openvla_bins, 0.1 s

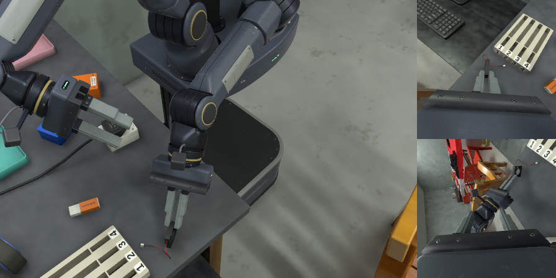R -155 -13 685, 87 41 27, -46 48 75, 58. L -68 160 777, -18 96 20, -97 -21 15, 9. Camera 764, 0 -61 -80

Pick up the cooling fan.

132 129 130 128 128 128 134 128 121 121 127 130 137 0
